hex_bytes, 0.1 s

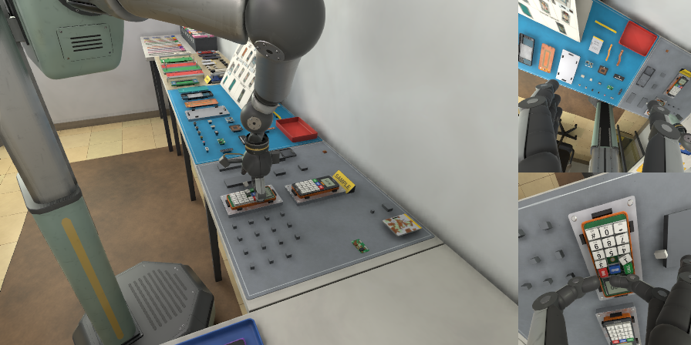R -4 521 661, 1 100 1, -19 -1 98, 12, tips 0 -15 129, 23 103 129, 0 14 130, -23 102 130. L -58 127 1158, 0 100 0, 65 0 -76, 126, tips 0 76 145, 23 -74 147, 0 -74 147, -23 -74 147. Base. Camera 557, 0 56 83, 100 0 0

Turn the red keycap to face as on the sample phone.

81280780080B805792E34800800800800800800800800800800800800800800800800800800000800800800800800800800800800800800800800800800
